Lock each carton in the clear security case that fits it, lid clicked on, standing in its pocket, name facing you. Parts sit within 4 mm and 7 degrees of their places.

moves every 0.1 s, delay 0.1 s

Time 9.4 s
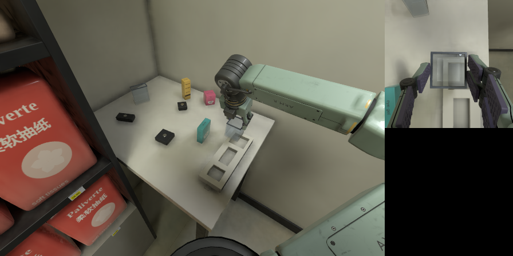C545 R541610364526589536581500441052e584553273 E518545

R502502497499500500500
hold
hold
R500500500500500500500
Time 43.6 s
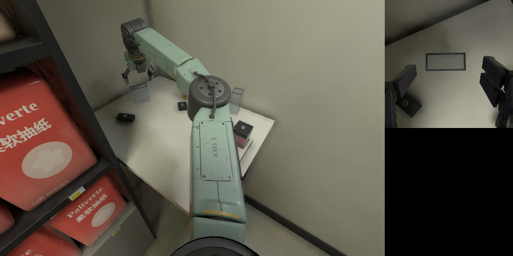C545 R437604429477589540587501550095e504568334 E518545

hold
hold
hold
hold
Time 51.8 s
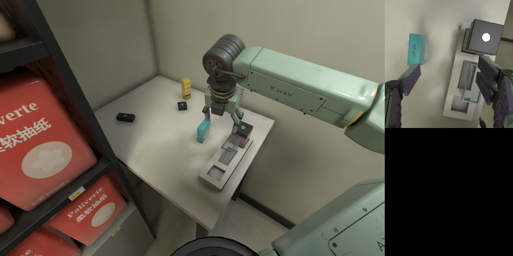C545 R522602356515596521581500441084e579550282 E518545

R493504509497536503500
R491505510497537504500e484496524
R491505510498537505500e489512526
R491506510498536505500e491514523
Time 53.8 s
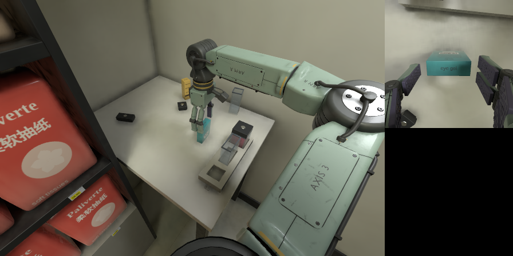C545 R510617370506600496448500414084e566554304 E518545

R500500500
hold
R500500500500500500478
R500500500
hold
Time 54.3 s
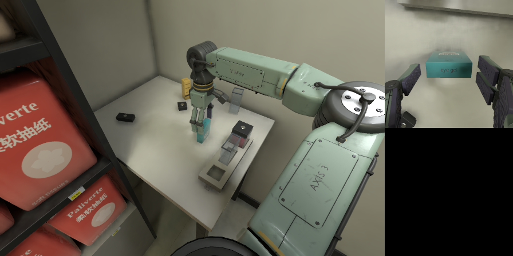C545 R510617370506600496448500414081e566554304 E518545

hold
hold
hold
R500498500500499500500
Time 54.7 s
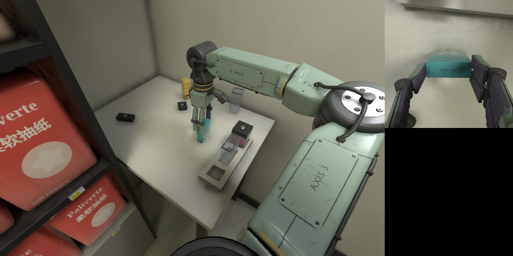C545 R510617370506600496448500414065e566554304 E518545

R500490500500496500495
R501481500500492500500
R501477499500484500500e501496497
R502477498500475500500e502499497
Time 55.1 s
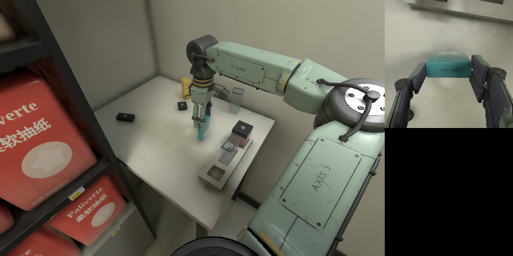C545 R510609369506600498465500406065e566553303 E518545

R503480497500471500500
R504482496500471500500
R504484495500471500500
R505486494500471500500
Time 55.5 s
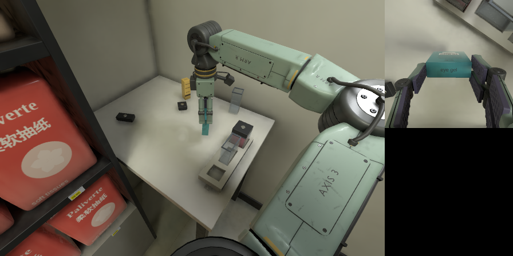C545 R512603368507600500501500400065e568552301 E518545

R506487493500470500500
R506488492500470500500
R507489492500470499500
R506490491500470499500
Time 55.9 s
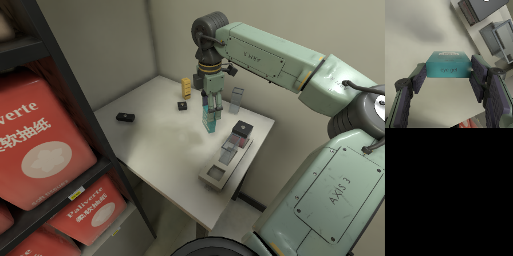C545 R514597365506600504544501410065e571552297 E518545

R507491491499471500500
R507492491499470500500
R507492491500470500500e510511493
R507493491500470500500e509508492
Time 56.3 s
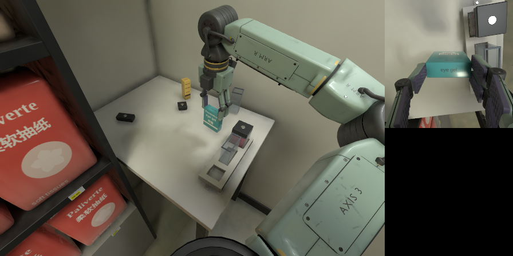C545 R518593360504600506581500442065e575555294 E518545

R508493491500471500500e507495486
R508493490499471500500e507494485
R508493490499470500500
R508494490500470500500
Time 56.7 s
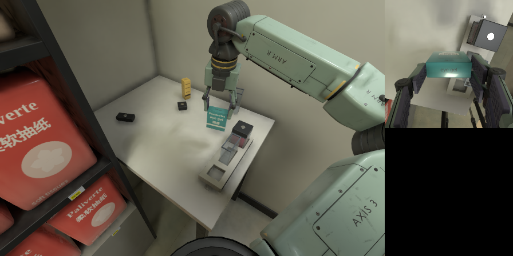C545 R521590356501600507598500481065e578555288 E518545

R508494490500470500500e507496485
R508494489500470500500e507494484
R509494488500470500500e507500487
R509495488500470500500e507498484
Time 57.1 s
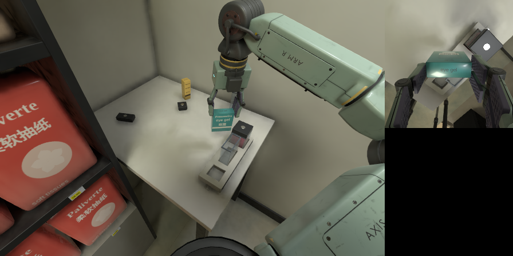C545 R524589352498600507598500519065e581555283 E518545

R510497487499470500500e507500485
R510496486500470500500e507503486
R511498486500471500500e507500483
R512499485499471500500e507498481
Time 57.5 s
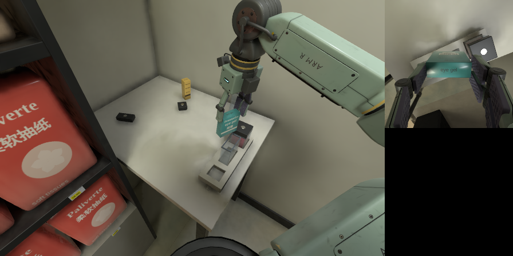C545 R528587346496600506581500558065e584555276 E518545

R513500485499473500500e506495479
R511501487500478500500e505497482
R507501492500487499500e503499489
hold
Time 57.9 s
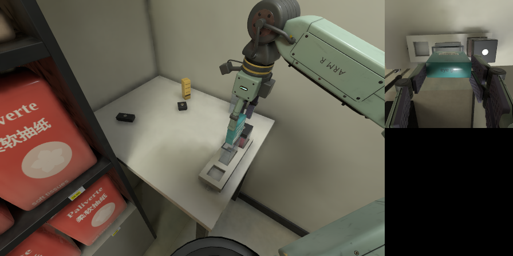C545 R533588341494600504559500580065e586554269 E518545

hold
R500500501
R500501500
R498507501
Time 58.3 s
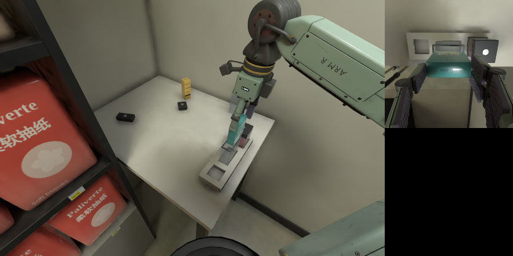C545 R533588341495600504559500581065e586554269 E518545

R496513503500500501500
R497515503
R499513501
R500516500
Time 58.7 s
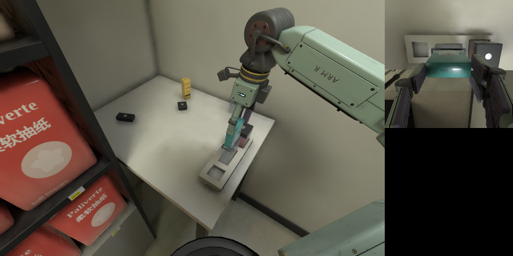C545 R532594342494600504559501581065e587557270 E518545

R500521500
R500527500
R500530499
R500526500
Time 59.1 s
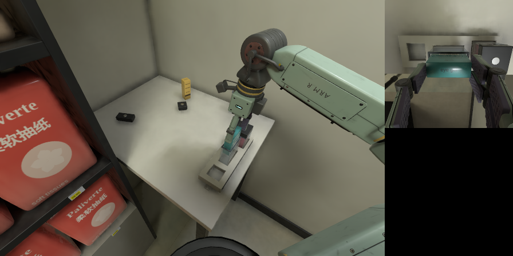C545 R532604342494600504559501581065e588562269 E518545

R500518500
R500509500
hold
R500500500
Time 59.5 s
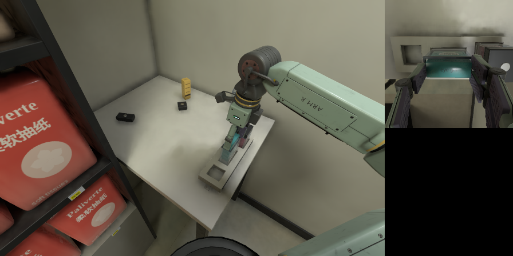C545 R532609342494600504559501581065e589565269 E518545

hold
R500500500500499500510
hold
hold
hold
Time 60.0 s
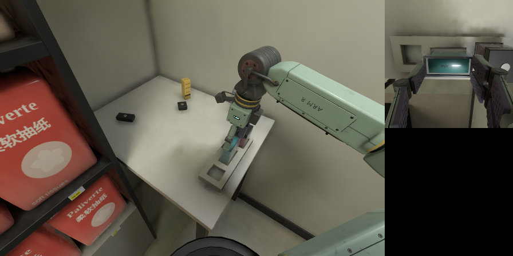C545 R532609342494600504558501581074e589565269 E518545

hold
R500500500500500500492
hold
hold
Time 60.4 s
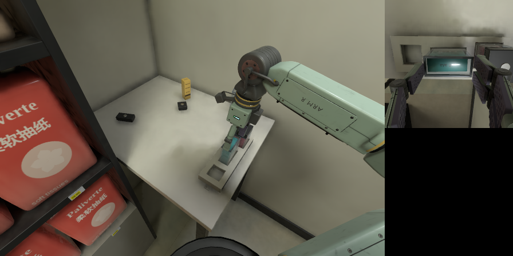C545 R532609342494600504558501581068e589565269 E518545

hold
hold
R494493503501501500527
R486487507501503500500
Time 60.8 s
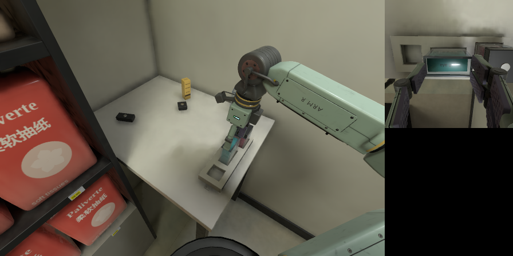C545 R531608342494600504559500581067e589564270 E518545

R472489514501506501500
R460496520501509502500
R453500524502512503500
R451502525503514503500
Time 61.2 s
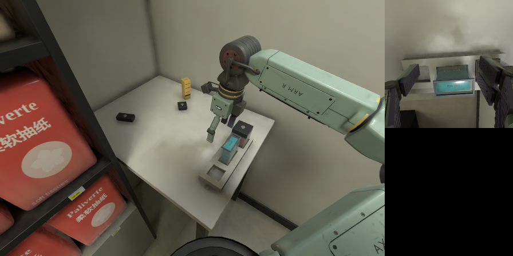C545 R513605351492599507570500571094e583559282 E518545

R451503525504515503500
R451504525504515503500
R451505525504516503500
R451505524504517503500
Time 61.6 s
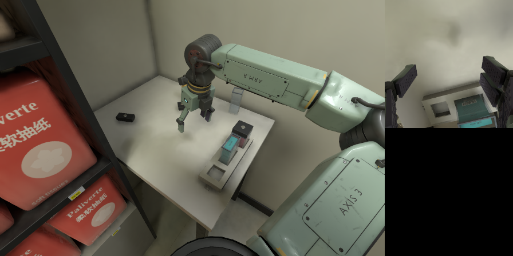C545 R496607360491599513583500556094e572555297 E518545

R450506525505518503500
R452506525506517503500e466497532
R452506524506517502500e466510535
R451506524505518502500e461511535
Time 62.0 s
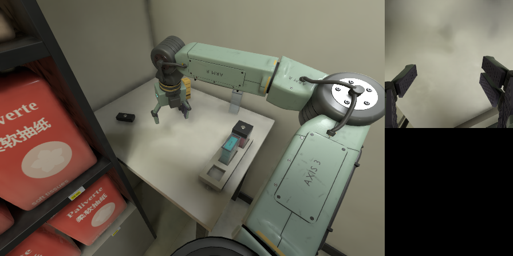C545 R475609371492597522594500534094e557554312 E518545

R452508524505518502500
R451508525506517501500
R452509524506517501500
R452510523505516501500
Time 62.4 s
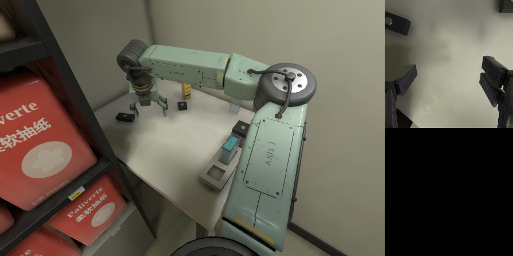C545 R452613382498595530600500506094e537554323 E518545

R453511523505515501500
R453512524505514500500
R454513523504513500500
R458513521504510500500
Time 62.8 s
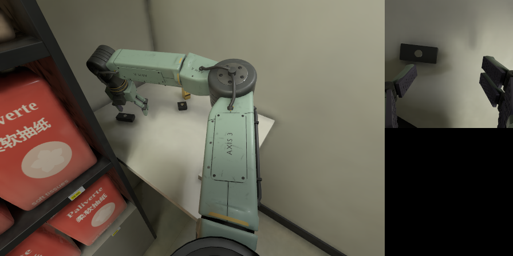C545 R432618392505594535599500486094e514557330 E518545

R468511517503507500500
R480508511502505500500
R491504506
hold
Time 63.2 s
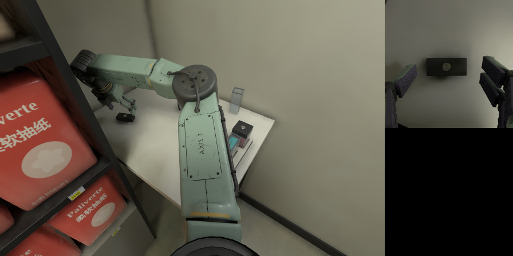C545 R425621396507593536598500480094e500561332 E518545

R501500501
hold
R500501500
R500507501
R500515501500499500500
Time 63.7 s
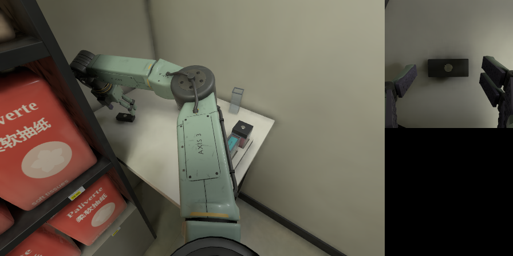C545 R425621396507593537598500480094e501561332 E518545

R500520501
R500520501501499500500
R500515500
R500511500
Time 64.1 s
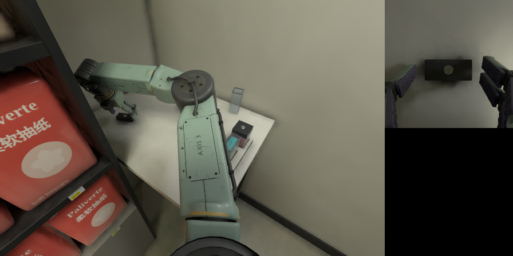C545 R425629396507593537598500481094e501565333 E518545

R500506500
hold
hold
hold
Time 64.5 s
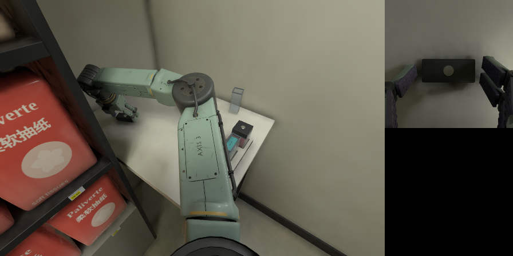C545 R425631396507593537598500482094e501565333 E518545

R500500500500500500477
hold
hold
hold
hold
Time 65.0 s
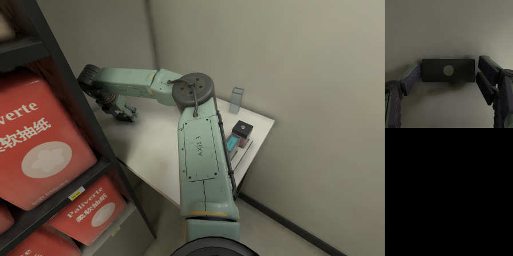C545 R425631396507592537598500482076e501565333 E518545

hold
R501494500
R503483499500499500494
R511473495500496500500
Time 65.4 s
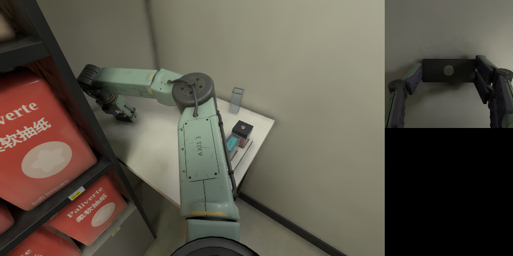C545 R425630396507593537598500482076e502564333 E518545

R523468488500492500500
R534469483499490500500
R541473480499488500500
R543479478499486500500
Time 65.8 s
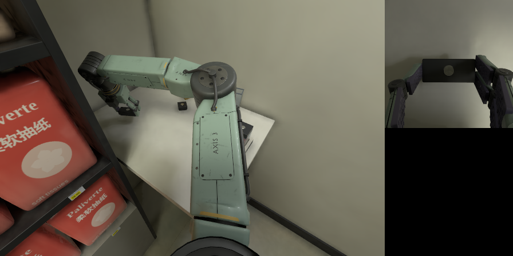C545 R435617391502592538600501493075e519555329 E518545

R546482476499485499500e558493482
R546484476499485499500e559508482
R546486477499484500500e558513479
R547487477499483500500e557510473
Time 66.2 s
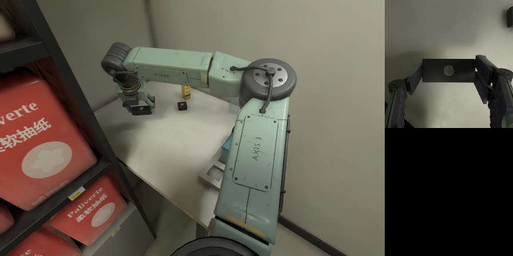C545 R454609381494592538599500515075e544556321 E518545

R548488476499483500500
R548490476499483500500
R548492477499482500500
R548494477499482500500
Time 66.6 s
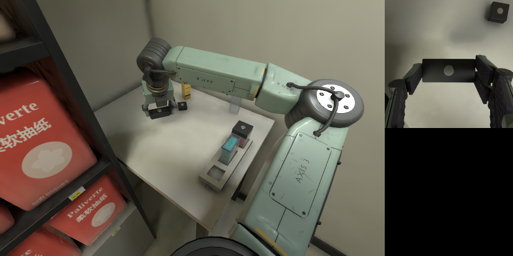C545 R474605371484592535592501539075e566560306 E518545

R550495477499482499500e541512457
R550496477500483500500e537512454
R549496477500484500500e532517456
R550497476499485500500
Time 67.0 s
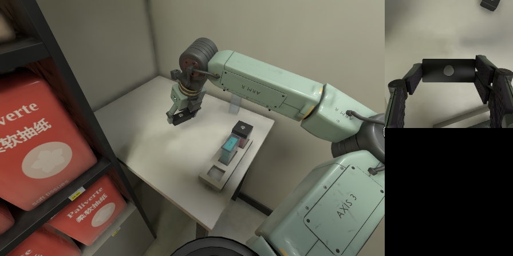C545 R495603361476592531579500561075e582566287 E518545

R549498477499485500500
R548499478499486500500
R548500478499488500500
R540500481499491500500
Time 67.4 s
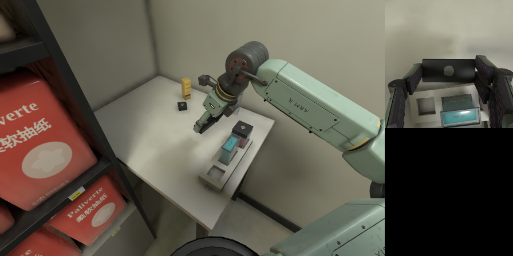C545 R518602350470592524564500577075e591575270 E518545

R529501486499494499500
R517501493500497499500
hold
hold
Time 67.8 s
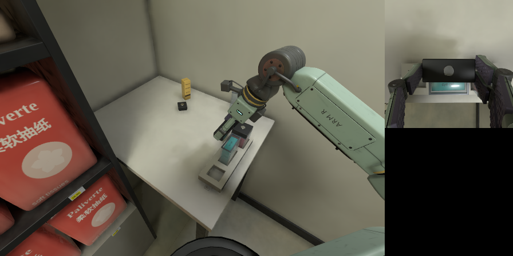C545 R526602346469592523559500580075e593578263 E518545

hold
hold
R507501495
R513503490
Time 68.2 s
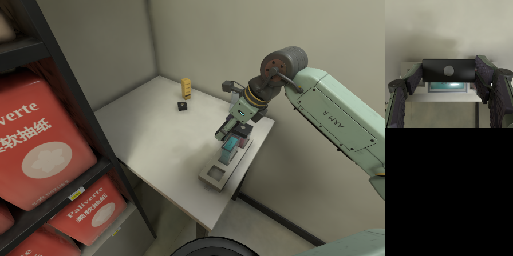C545 R527602346470593522559500581075e593579262 E518545

R515505489
R512508491
R507510495499500500500
R502510498
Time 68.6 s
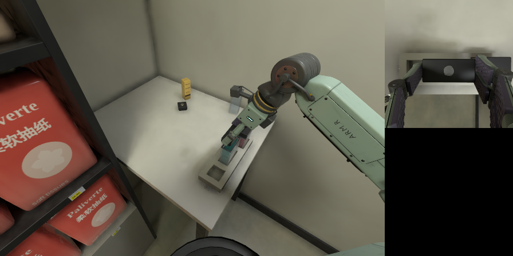C545 R532605342469592523559500580075e594582256 E518545

R500510500
R500509500
R500505500
hold
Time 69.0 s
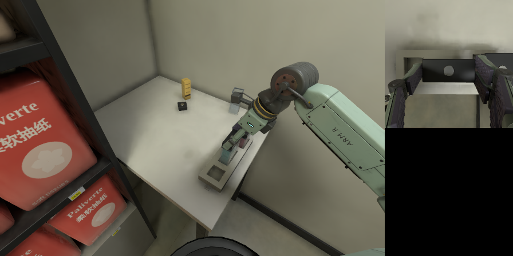C545 R532608342469593522559501581076e594584256 E518545

hold
R500501500500500500510
R500501500500500500509
hold
hold
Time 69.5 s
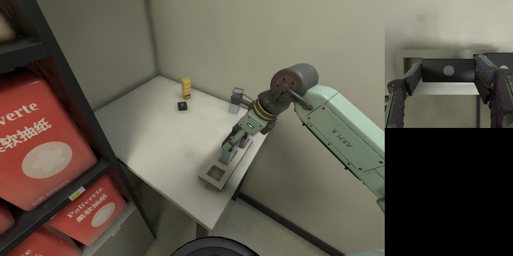C545 R532609342469593522559501581083e594584256 E518545

hold
hold
R500494501
R500482501
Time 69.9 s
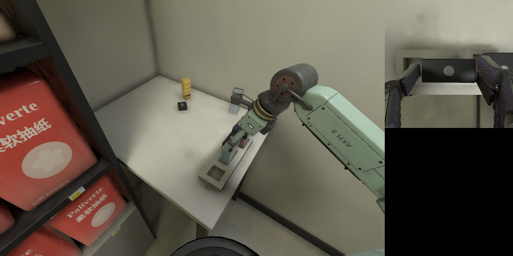C545 R532608342469593522559501580085e594583256 E518545

R495479502
R488486504
R487495505
R493499503
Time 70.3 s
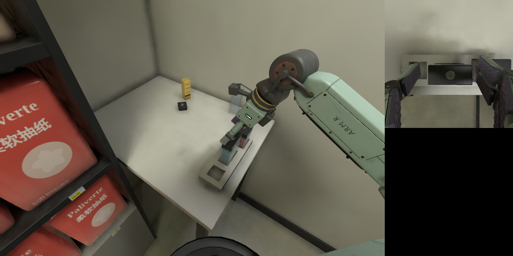C545 R528602343469593522559501581085e593579260 E518545

hold
R500500500
hold
R500500501500500500460
R500500500500500500460
R500500500500500500460
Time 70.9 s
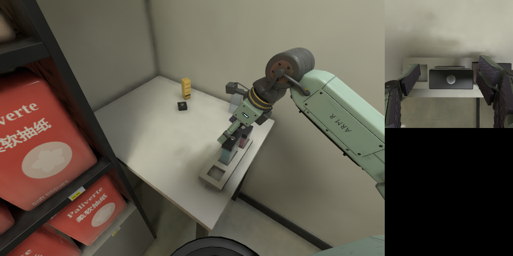C545 R528602344469593522559501581080e593579260 E518545

R500500500500500500460
R500500500500500500460
R500500500500500500460
R500500500500500500460
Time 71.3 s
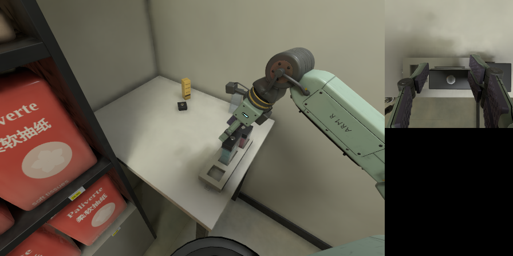C545 R528602344469593522559501581051e593579260 E518545

R500500500500500500460
R500500500500500500462
hold
hold
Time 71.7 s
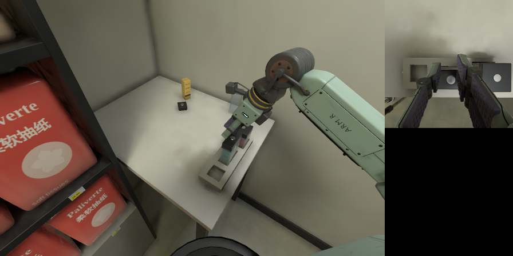C545 R528602344469593522559501581011e593579260 E518545

hold
hold
hold
R500502500
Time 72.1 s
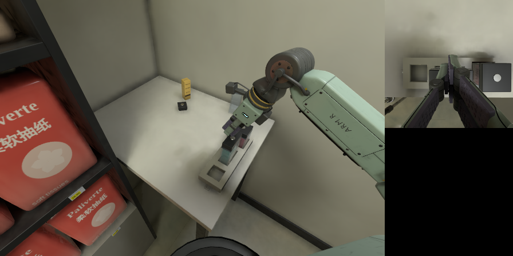C545 R528602344469593522559501581000e593579260 E518545

R500506500
R500508500
R500505500
R500503500
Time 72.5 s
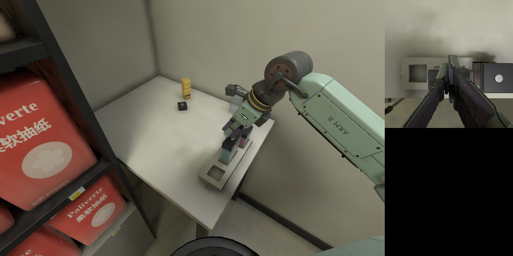C545 R528603344469593522559501580000e593580260 E518545

R500503500
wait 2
R500507500
R500510500
R500513500
R500516500
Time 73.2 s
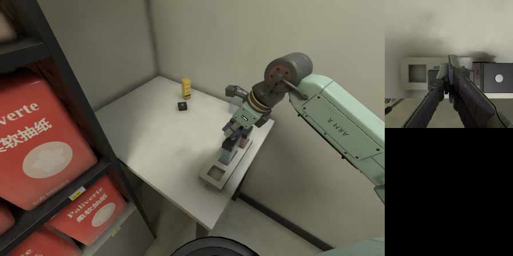C545 R528604344469592523559500580000e593580260 E518545

hold
hold
R500512501
R500508501
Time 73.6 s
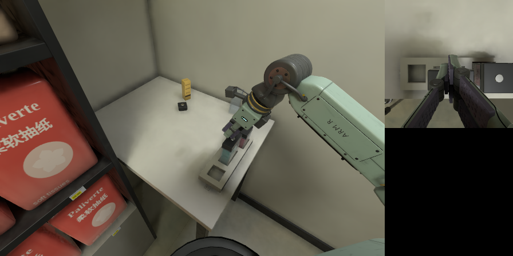C545 R528604344470592523559499580000e594580260 E518545

R500505501
R500503500
hold
hold
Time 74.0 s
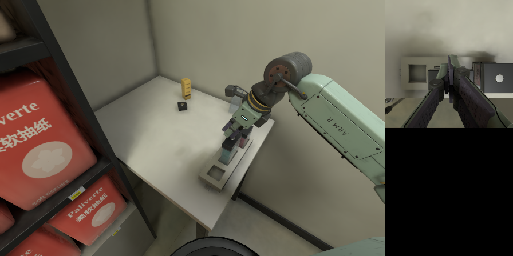C545 R528604344469593522559500580000e593580260 E518545

R502494505500502500540
R504485512500505500540
R507482524500510501540
R509486533501515501540
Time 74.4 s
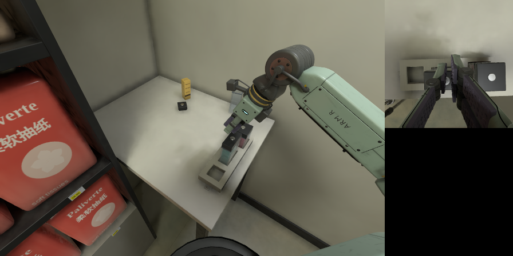C545 R530599349471593524565501576014e592576263 E518545

R511492536501518501540
R511495534501520500538
R510495532501520500500
R509496530502519500500
